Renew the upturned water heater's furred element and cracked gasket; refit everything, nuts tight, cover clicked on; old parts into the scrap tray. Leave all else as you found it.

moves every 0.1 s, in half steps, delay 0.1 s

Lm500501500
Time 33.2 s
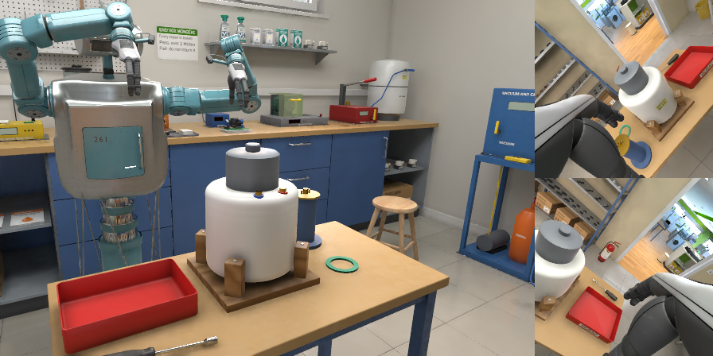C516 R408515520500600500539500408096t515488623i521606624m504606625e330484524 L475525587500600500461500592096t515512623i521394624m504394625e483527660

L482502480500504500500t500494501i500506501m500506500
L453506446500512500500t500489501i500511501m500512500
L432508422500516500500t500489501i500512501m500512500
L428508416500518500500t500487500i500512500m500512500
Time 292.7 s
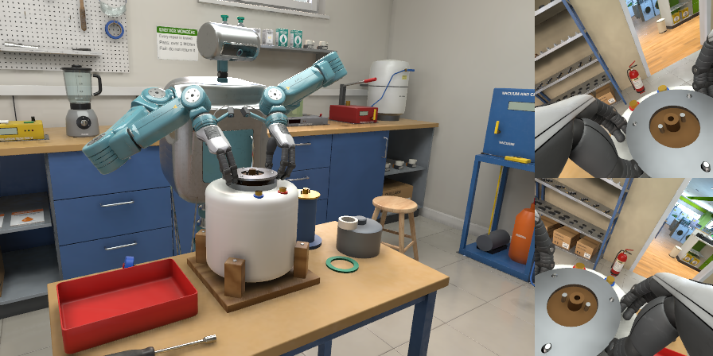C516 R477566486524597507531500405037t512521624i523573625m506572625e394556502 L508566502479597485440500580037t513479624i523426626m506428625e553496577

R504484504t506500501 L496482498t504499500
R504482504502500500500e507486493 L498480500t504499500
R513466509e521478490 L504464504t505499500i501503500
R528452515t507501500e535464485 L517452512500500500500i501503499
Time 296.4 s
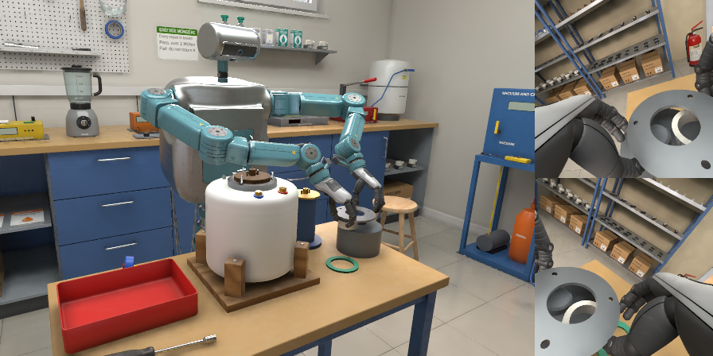C516 R562608523520597515561500421035t516522624i523572625m506572625e464553526 L586608548486597479417500556036t516478624i524428626m506428625e588530637

R505502506 L493502495
R505502506t506500500i500500501 L493504493t503500500
R503504506 L493504493
R503506506 L493506495
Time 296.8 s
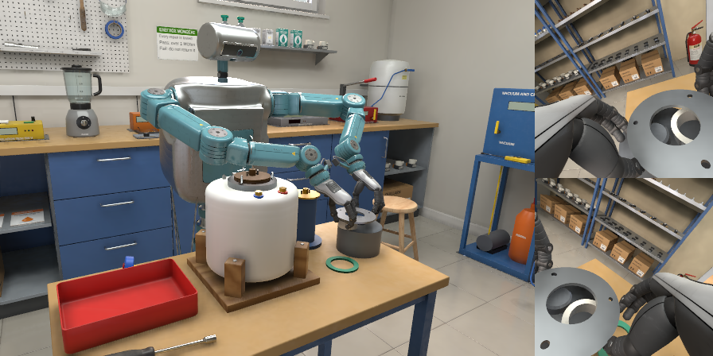C516 R562609522520597515561500420036t516522624i524572626m506572625e464553526 L586609548486597479417500556036t516478624i524428626m506428625e588531636

R505508508 L493508495
R505508508 L494508497t502500500
R505506508t505501500i501500499 L494504497
hold
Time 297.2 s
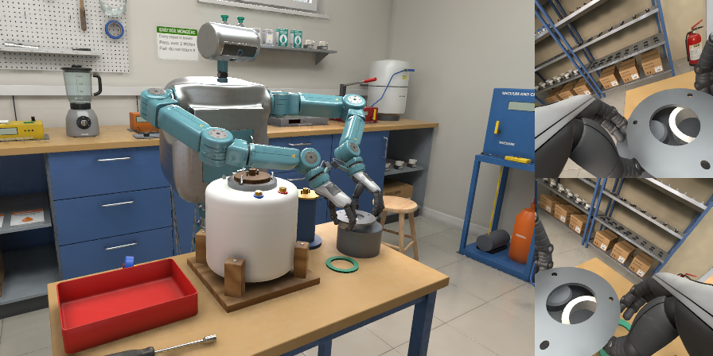C516 R562611522520597515561500421036t516521624i524572626m506572625e464554527 L586611548486597479417500556035t516478624i524428626m506428625e588532635

L493500495
Rt505500500
Ri499500500
hold
Re508480499 Li500503499
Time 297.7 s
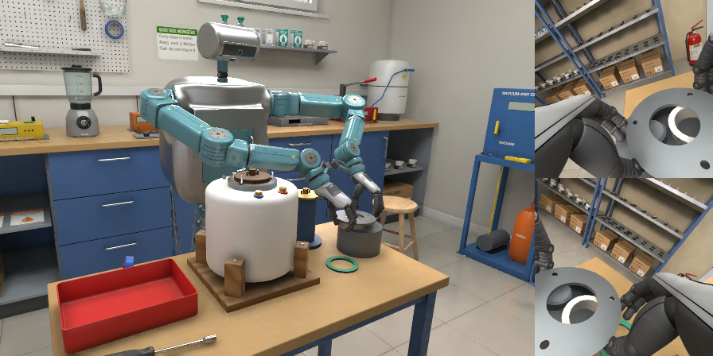C516 R562611522520597515561500421036t516521624i524572625m506572625e464554527 L586612548486597479417500556036t515478624i524428626m506428625e588532635

Re512462497
Rt504500500e514456497
R503498506e514458501 Lt503501501
Rt504501500e514460503 Li500502500
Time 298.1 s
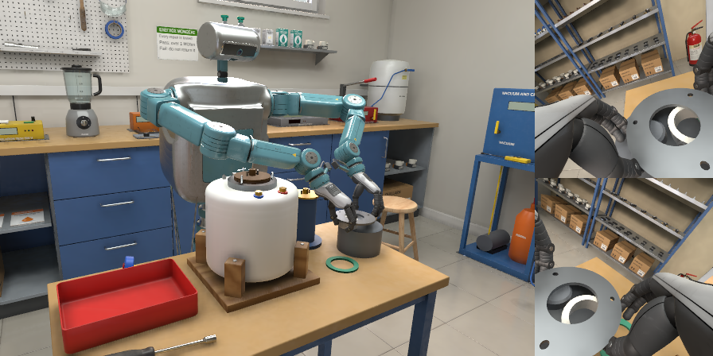C516 R562612523520597515561500421036t516521624i523572625m506572625e466549526 L586611548486597479417500556035t515478624i524428625m506428625e588532635

Re515460507
hold
Lt503500500
hold
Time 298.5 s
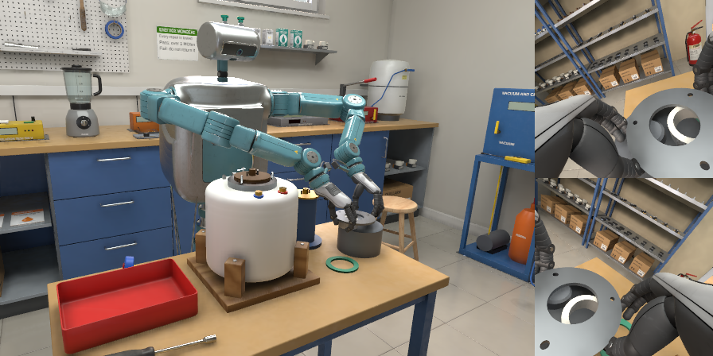C516 R562611523521597515561500421036t515521624i523572625m506572625e468541526 L586612548486597479417500556036t515479625i524428625m506428625e588531635

Ri501500501
Rt504501501
hold
hold
Lt503499499
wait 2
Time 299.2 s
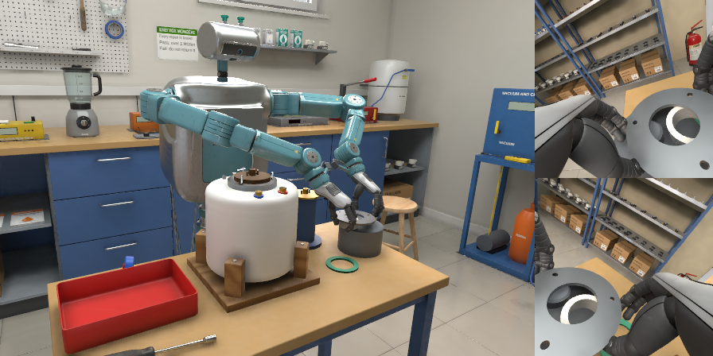C516 R562611523520597515561500420036t515521625i524573626m506572625e468541526 L586612548486597479417500556036t515479624i524428625m506428625e588532635

R500500502i500499499 L498498498
R496500496t504501499 L502498504
R491500491 L507498509500500500500
R489500487t502500499e486506483 L509498513
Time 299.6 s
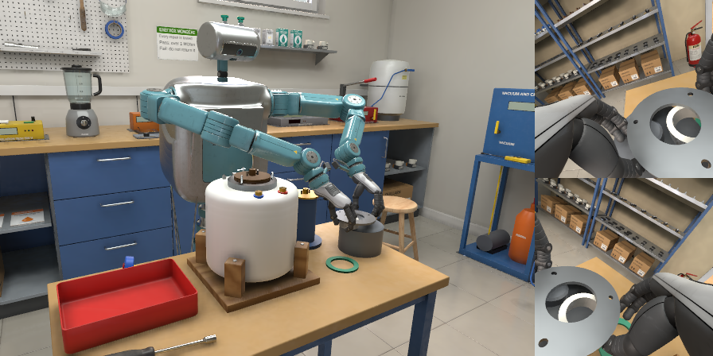C516 R561611522521597516561500421035t518522625i524572625m506572625e467541526 L586611548485597478417500556035t516479624i524429625m506428625e588532636

R487500487t498499500i500501500e484510481 L511500515t500500501
R487500485t497499500e484510481 L513500515t498500501i500498501
R489490487t497499500e487504485 L511490511i500498500
R493476493e487502487 L507474505t498500500
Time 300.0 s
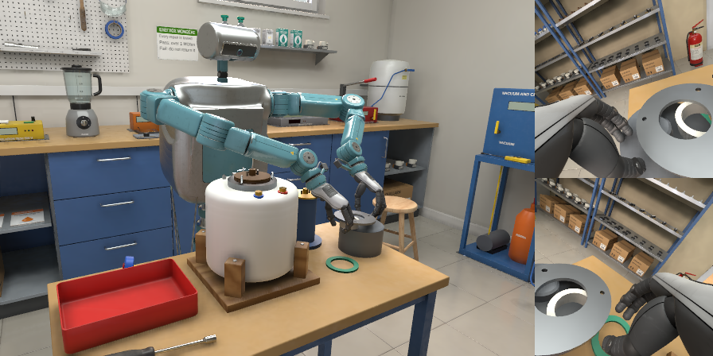C516 R559611519521597516561500420036t517522624i524572625m506572625e464543522 L589611551486597479417500556035t517479625i524429626m506428625e588532639

R498464500t499500500e491500489 L500462502
R500460500e493500491 L500460500
R502468500e495500492 L500468500
R500484500e498500496
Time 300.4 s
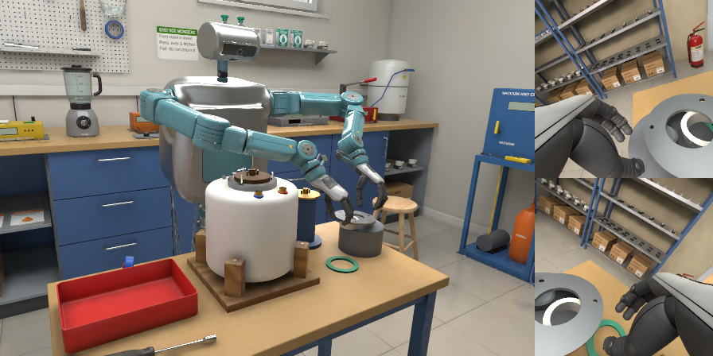C516 R558604519521597516561500420036t516521624i524572625m506572625e462543520 L589604552486597478417500556036t515479625i524428625m506428625e587529642

R500496500
hold
hold
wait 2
R472470485498502504500m500499500e475496474
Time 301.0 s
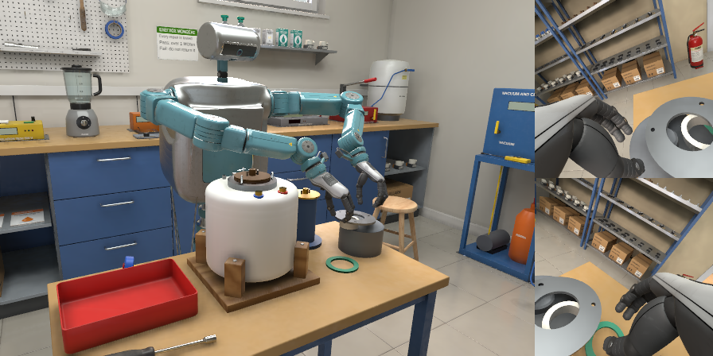C516 R558603519521597516561500420036t516521624i524572625m506572625e462543519 L589603552486597478417500556036t515479625i524428625m506428625e587529643

R445436469497504506500t500507499i499497500m500496499e453480450
R430420458495504507500t500502500i500499500m500498500e447464445 L500498500
R430420460495504509500t500505499i499498500m500497499e447450451 L497494494500502502500
R432422462495504509500t501514497i499493499m500493498e450448459 L479472472495512509500
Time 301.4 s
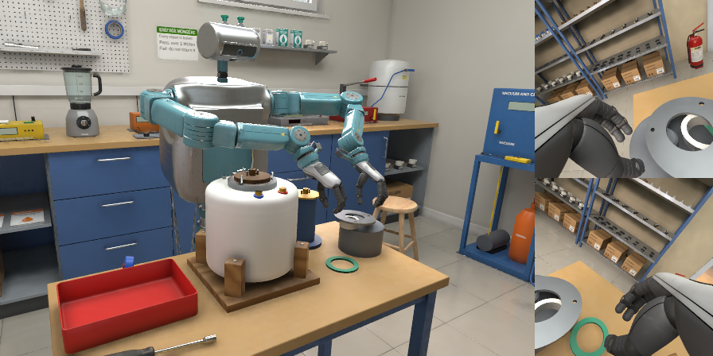C516 R549592514518598513559500419030t516525624i524571625m506570625e454539511 L589603552486597478417500556036t515479625i524428625m506428625e587529643

R432422460495504509500t500501500i500499500m500499500e448448463 L459448446491522515500
R428422461495504509500t500509498i500495499m500495499e445448467 L445434433490528517500
R426426463495504509500t499492502i501502501m500504502 L443432431490528519500
R424430465495504509500m500503501 L445432431488528519500
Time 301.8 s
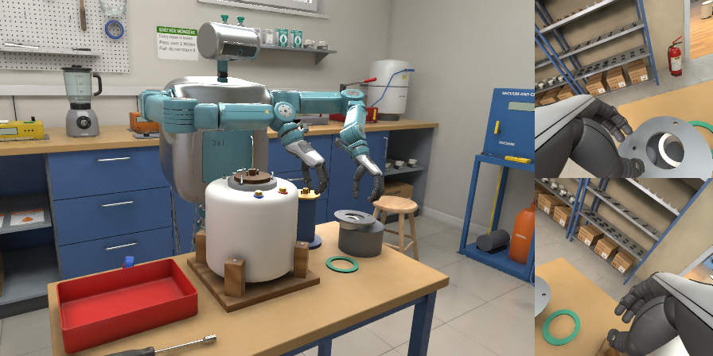C516 R534576506513599509557500418021t516531623i523568625m506567624e442528503 L581594543474594477425496567036t515479625i524428625m506428625e588526639

R421434467495504509500 L445434431488528519500
R417440470495504509500 L445434431490528519500e499474452
R411446474495504511500e430460485 L445432431490528519500e497474444
R407450475495504511500 L447434431490528519500e495484444
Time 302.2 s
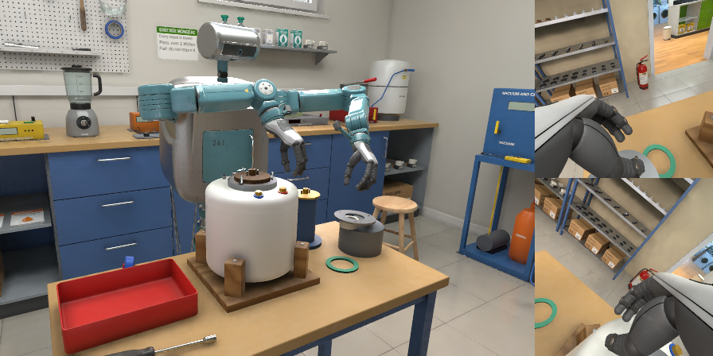C516 R517562499508600504554499416029t515525624i524569626m506569625e429520499 L568579528457587477442492581036t515479625i524428625m506428625e588520630

R407454477495504509500 L445432431488528521500e492490440
R418474482497504508500 L443436431488528521500e492504438
R434488484497504506500 L445436429488528519500e488510433
R463498491 L445436429490528519500
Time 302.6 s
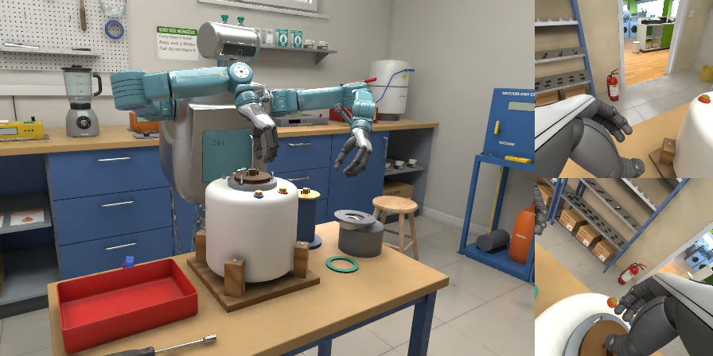C516 R498553495502600501552500414029t515525624i524569626m506569625e413514497 L556564514440578481461492592036t515479625i524428625m506428625e586518617

R488498497 L445432429488526519500
L445438431490526521500
L445436429490528521500
L443434429488528519500
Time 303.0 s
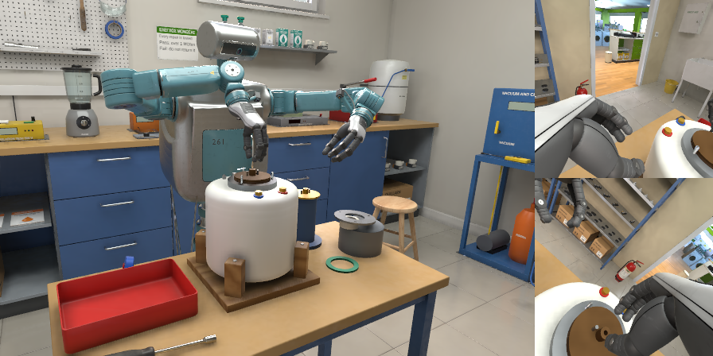C516 R493553494500600500551500414029t515525624i524569626m506569625e409514497 L543550499427567489481494598036t515479625i524428625m506428625e581522600

L447438433488526517500
L468462457493516511500
hold
hold
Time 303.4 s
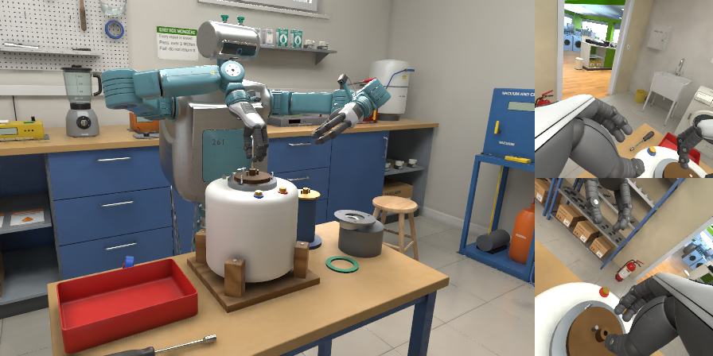C516 R493553494500600500551500414029t515525624i524569626m506569625e409514497 L532538487418558500499500600036t515479625i524428625m506428625e569524582

hold
hold
hold
R498524500500502500500 L500500500
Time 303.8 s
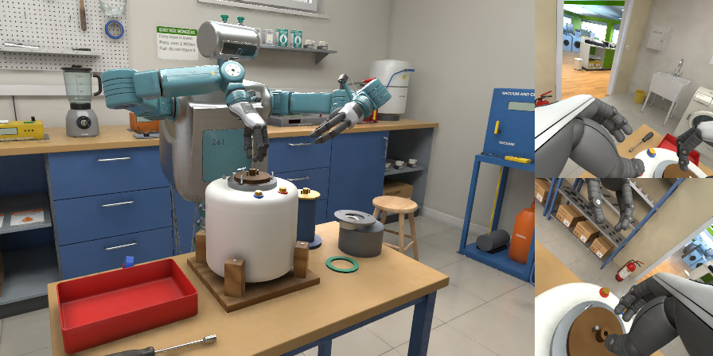C516 R493553494500600500551500414029t515525624i524569626m506569625e409514497 L533538487418558499499500600036t515479625i524428625m506428625e569524582

R498546500
R498550498500502500500
R500540498
R500522500
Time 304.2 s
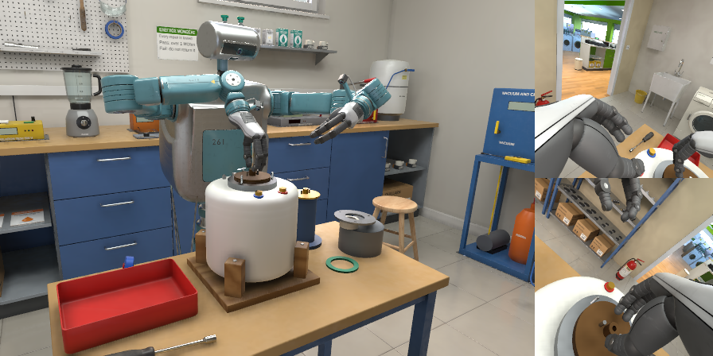C516 R493561494500600500550500413029t515525624i524569626m506569625e409517497 L533538487418558499499500600036t515479625i524428625m506428625e569524582

hold
hold
Rt500503500i500496500m500497500
Rt500505500i500494500m500495500
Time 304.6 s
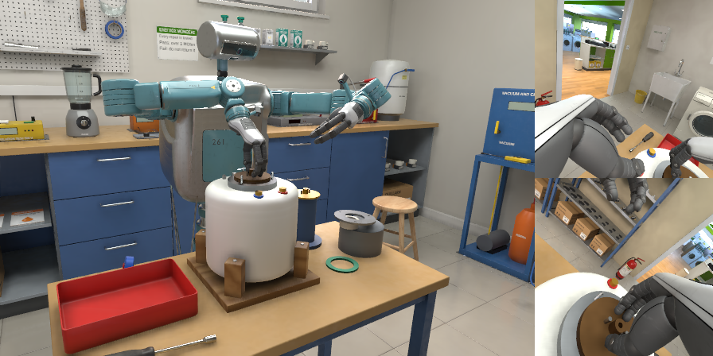C516 R493563494500600500550500413029t515525624i524569626m506569625e409519496 L533538487418558499499500600036t515479625i524428625m506428625e569524582

Rt500505500i500494500m500495500
Rt500505500i500494500m500495500
Rt500504500i500494500m500495500
Rt500499500i500494500m500495500
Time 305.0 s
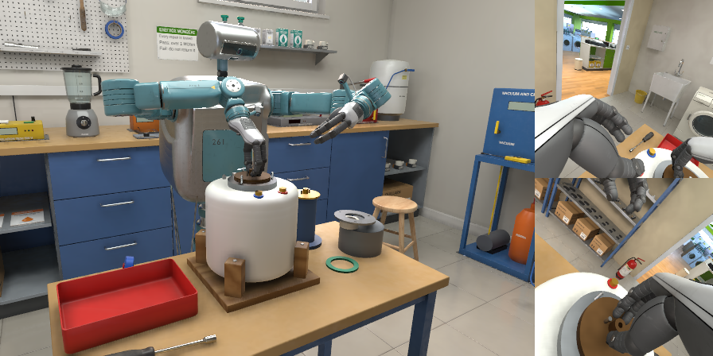C516 R493563494500600500550500413018t515529625i524562626m506564625e409519496 L533538487418558499499500600036t515479625i524428625m506428625e569524582

Ri500494500m500495500
Ri500494500m500495500
Ri500496500m500495500
Ri499499499m500495500
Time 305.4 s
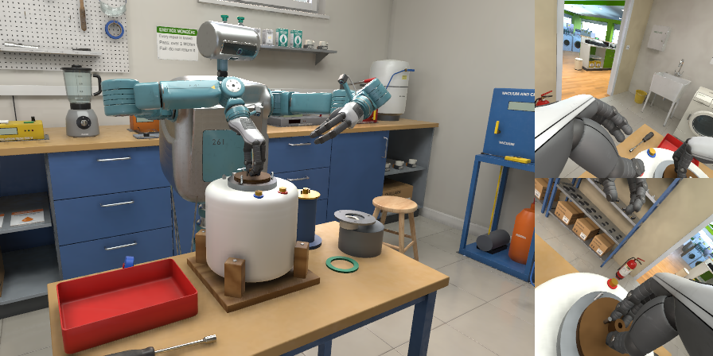C516 R493563493500600500550500413014t515528625i525556626m506557626e409519496 L533538487418558499499500600036t515479625i524428625m506428625e569524582

Ri499500499m500494500
Rt500507498i499494498m500497498
Rt501517496i498489497m499494496
R500502502t502526491i497485495m499490493
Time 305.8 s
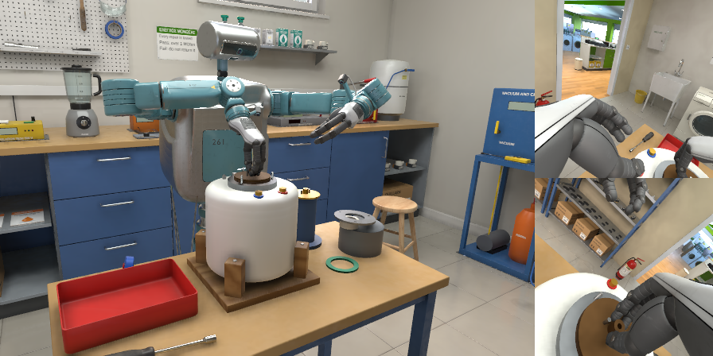C516 R493563493500600500550500413011t515529624i524555626m506555626e409519496 L533538487418558499499500600036t515479625i524428625m506428625e569524582

Rt502520494i497488496m499492496
Rt502518494
R500500500
R500494500
R500484500
R500468500t503519494i496488495
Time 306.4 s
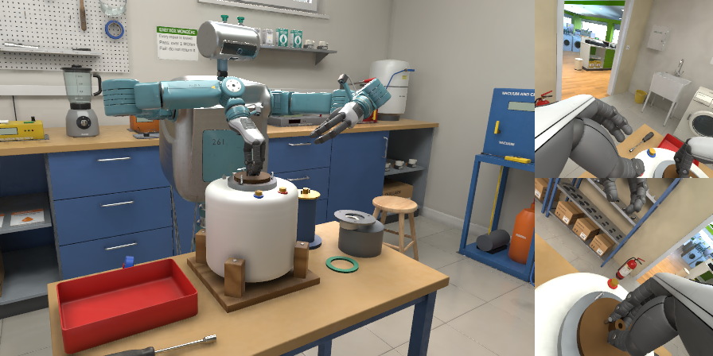C516 R493563494500600500550500413008t515531624i525554626m505555625e409519496 L533538487418558499499500600036t515479625i524428625m506428625e569524582

R500454500500500500500t503521493i496487495m500490495
R500444500t503523492i496486494m500489494
R500444500t503524491i496485493
R500462500
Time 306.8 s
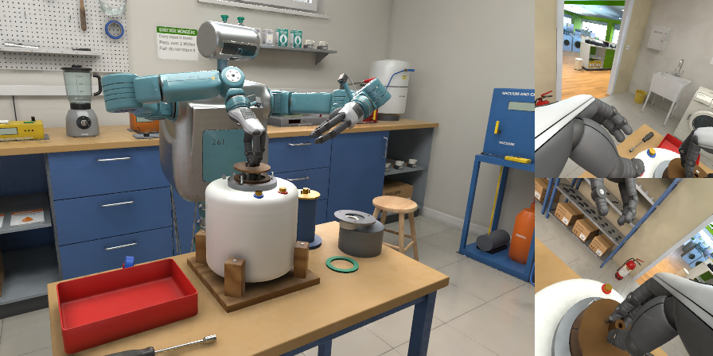C516 R493555494500600500550500413008t515531624i524553626m506555625e409515497 L533538487418558499499500600036t515479625i524428625m506428625e569524582

hold
hold
hold
R500474500498500496500
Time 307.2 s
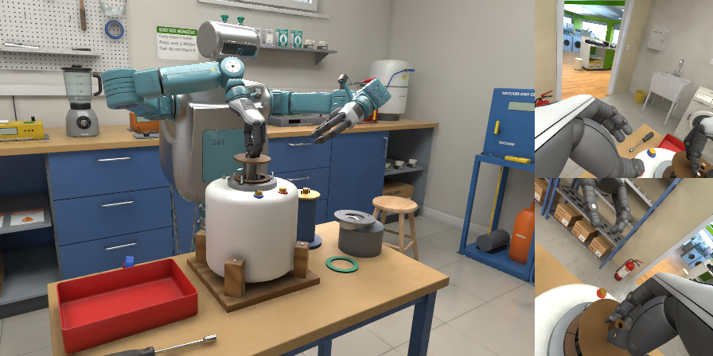C516 R493551494500600500550500413007t515531624i524553626m506555625e409513497 L533538487418558499499500600036t515479625i524428625m506428625e569524582

R498450500495500494500
R498430500
R498422500498500498500e501460510 Le502500500
R500412500e505454514
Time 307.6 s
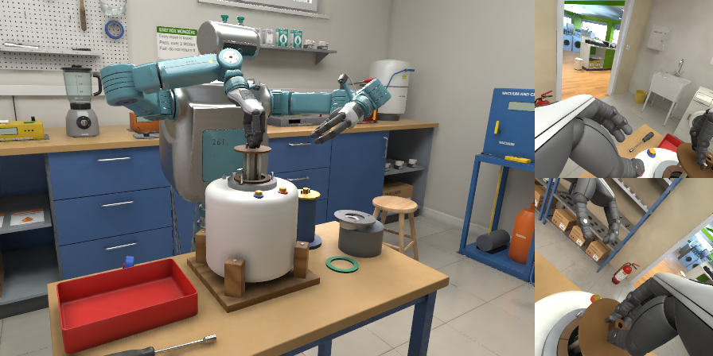C516 R492543493503600498550497413007t515532624i524554626m506555625e409510498 L533538487418558499499500600036t515479625i524428625m506428625e569524582

R500408500e507454515
R500406502e510454517
R494414497500502500500e506462516
R461444472502504498500e468486505
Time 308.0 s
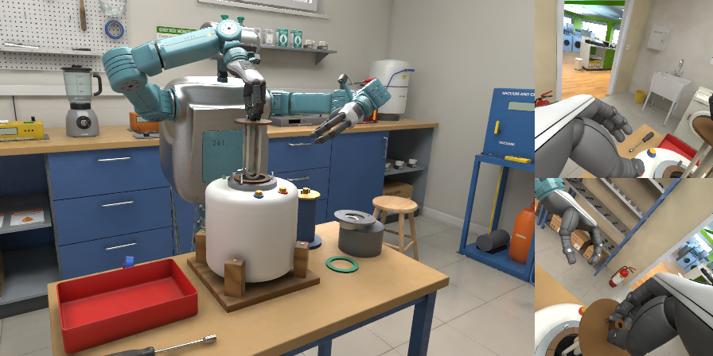C516 R492524493503600497550496413007t515532624i524554626m506555625e411501501 L533538487418558499499500600036t515479625i524428625m506428625e569524582

R426478445502508498500e431514495
R407498431502510496500e413526494
R407506433504510496500e415530498
R418520440504510498500e420534502
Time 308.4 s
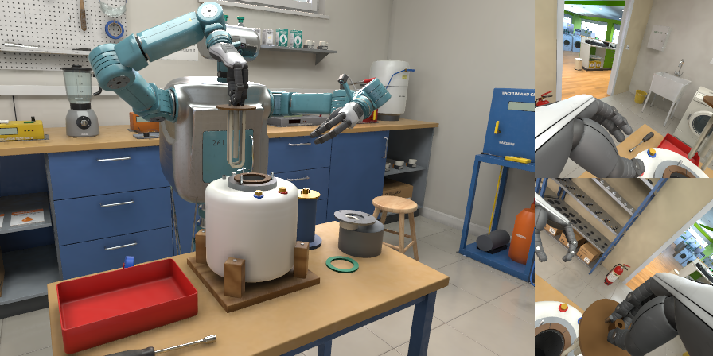C516 R480518484505600498545496411007t515532624i524554626m506554625e400501501 L532538487418558499499500600036t515479625i524428625m506428625e569524582

R427534447502510498500e430534505
R435554452502510498500e432542506
R444572459504510498500e436546508
R452586464504510496500
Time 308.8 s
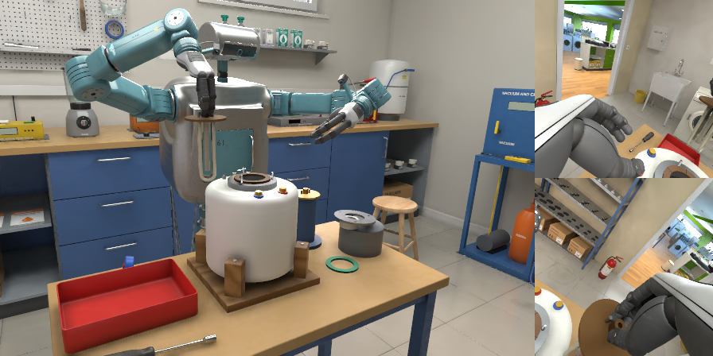C516 R463525473508600500539497408007t515532624i524554626m506554625e384509502 L533538487418558499499500600036t515479625i524428625m506428625e569524582

R459596470502508496500
R461602472502508496500
R461602472504510496500
R459602472504510496500
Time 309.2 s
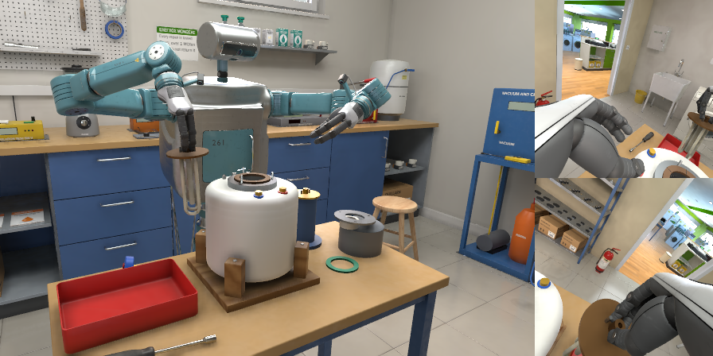C516 R454546466511599501533498406007t515532624i524554626m506554625e372520505 L533538487418558499499500600036t515479625i524428625m506428625e569524582

R459602474502510498500i496484492m500490495
R461602474502510498500
R461602472502510496500e472522519
R459602470504510496500
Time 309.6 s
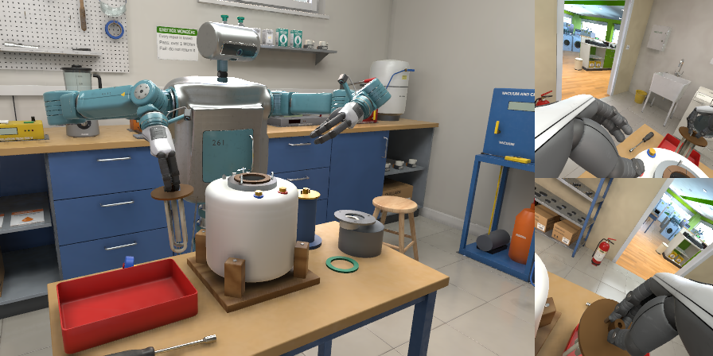C516 R446568460513599502526499403007t515531624i525553625m507555625e365528510 L533538487418558499499500600036t515479625i524428625m506428625e569524582

R459600472503508494500
R453590474505508485500
R446578479506506477500
R438560484509502465500
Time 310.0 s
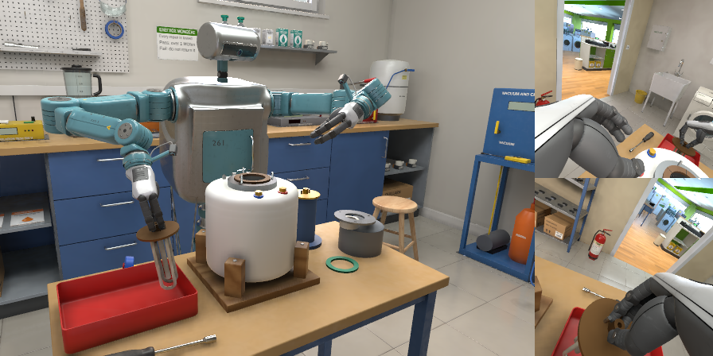C516 R437590454519598504520500402007t515531624i526552625m507555625e360533514 L533538487418558499499500600036t515479625i524428625m506428625e569524582

R437546488510500457500
R447528489506500461500
R461526494505500471500
R473524495506500477500
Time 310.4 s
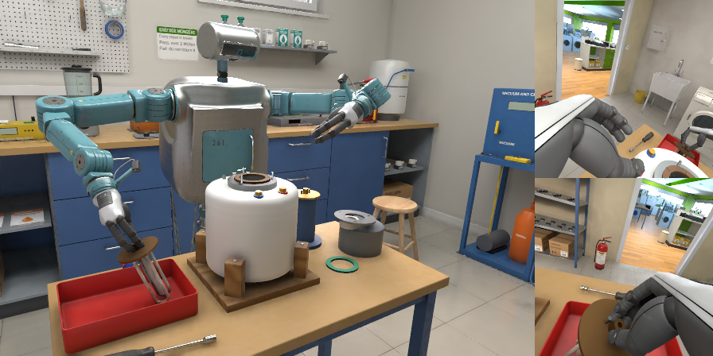C516 R425599452544589509519500402007t515531624i526552625m507555625e352534522 L532538487418558499499500600036t515479625i524428625m506428625e569524582

R475524494506500479500
R473518493504500480500
R475518494502500484500t505525491
R477520494503502486500
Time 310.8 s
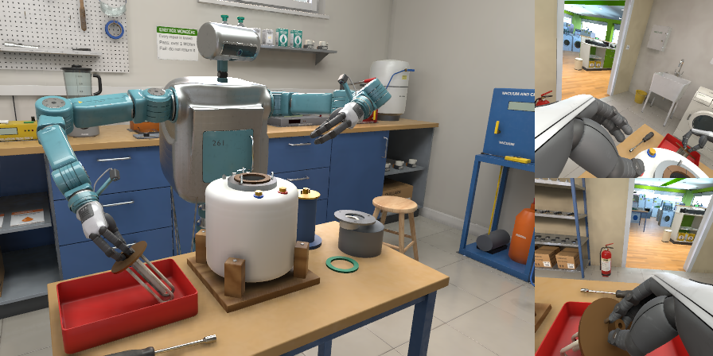C516 R419604451558581512519501402007t514531624i526551625m507555625e351535523 L533538487418558499499500600036t515479625i524428625m506428625e569524582

R480522496503500488500
R481520494503500488500
R482518496503500486500e501532506
R480526496502500484500e501550512
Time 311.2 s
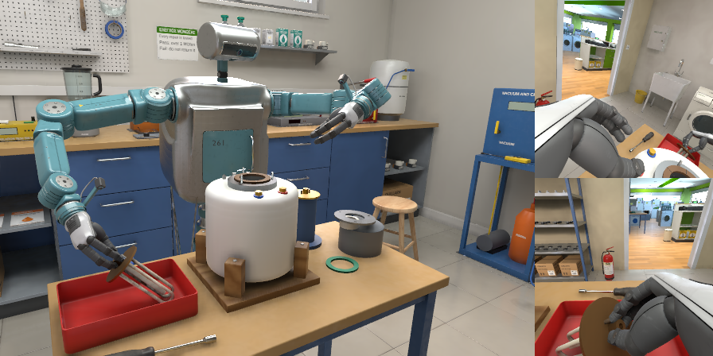C516 R415608449565575513518501402007t514531624i525551624m507556626e351538523 L533538487418558499499500600036t515479625i524428625m506428625e569524582

R474536496502500484500e503564514
R467540493502502482500t506525491m498488494e509568513
R469542493502502482500e517568510
R471550493504500478500e535582507
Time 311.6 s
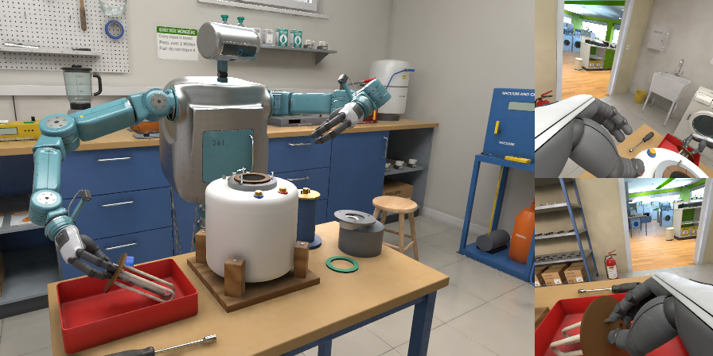C516 R410615449574566514519500402007t515531624i525551624m507556626e352549525 L533538487418558499499500600036t515479625i524428625m506428625e569524582

R471562495505500473500e556596499
R482546498504500482500e546566498
R496518500t501518494i496492497m500491495e520524498
Rt499506498i499497499m500497498
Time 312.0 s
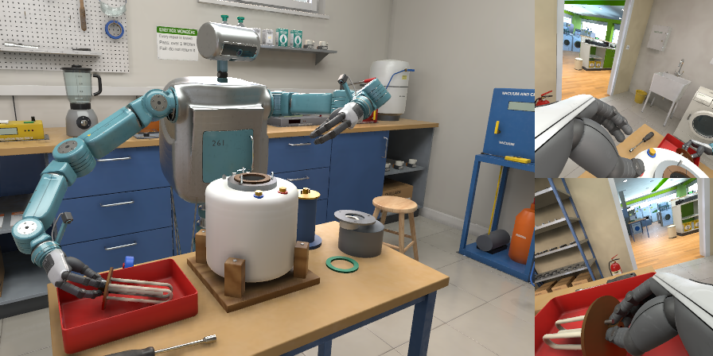C516 R405625448584553516519500402005t519532624i525549624m506555626e361566525 L532538487418558499499500600036t515479625i524428625m506428625e569524582

Rt499499500i500501500m500501500
Rm500501500
Rt500499500i501502500m500502500
Rt500498500i501503500m500502500
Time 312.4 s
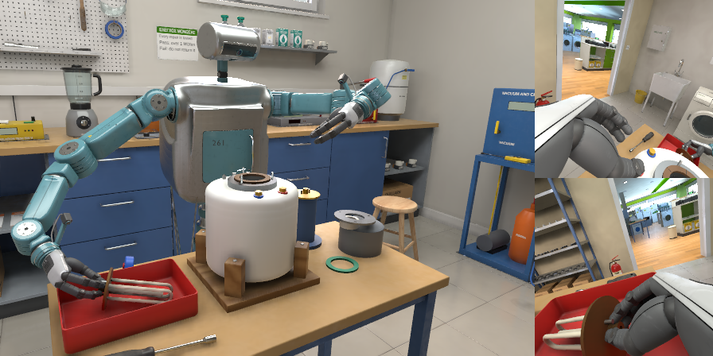C516 R405624448584553516518500402009t518530624i525551624m506557626e361566525 L533538487418558499499500600036t515479625i524428625m506428625e569524582

Rt499495500i501508500m499507500
Rt498492500i500517500m500510499
Rt498495500i499518500m500508499
Rt498499500i499516500
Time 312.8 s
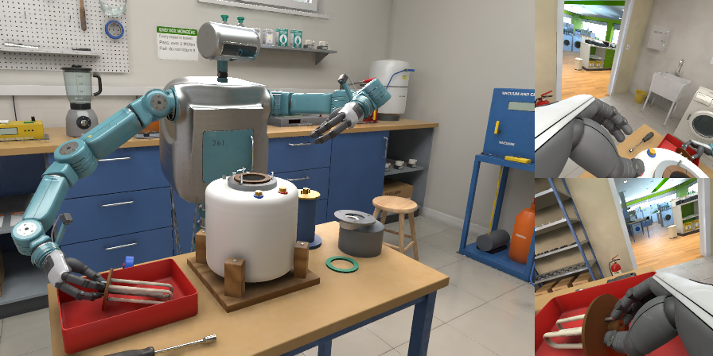C516 R405625448583553516519500402020t518526624i526558624m505563626e361566525 L533538487418558499499500600036t515479625i524428625m506428625e569524582

R498498498i497511500m501501500
R485488495t499503500i498503501
R473476495i499499501e492492503
R469462493e485488507
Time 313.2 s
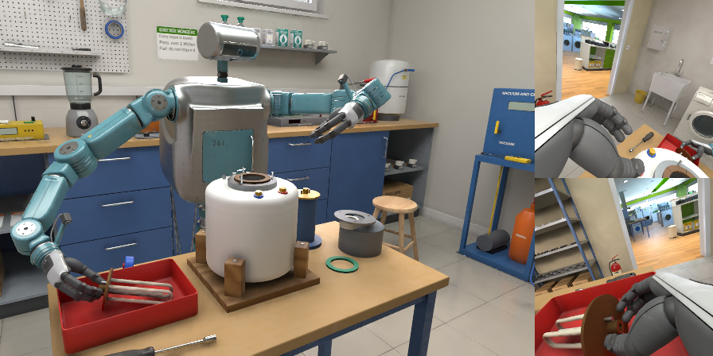C516 R404624448583553516519500402031t516525624i523575624m506567625e361566525 L533538487418558499499500600036t515479625i524428625m506428625e569524582

R471450495i501497501e477480510
R478434496i501496500e467470515
R484424498i500496500e465468517
R490448497t500507499m500497499
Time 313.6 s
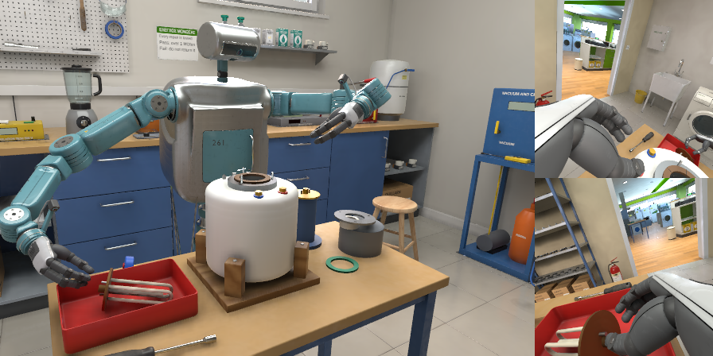C516 R398614447583553516518500402028t515526624i524571626m507567625e356561527 L533538487418558499499500600036t515479625i524428625m506428625e569524582

R496480498t499500500i500498500m499500500
Rt500499500m500501500
hold
Rm500501500
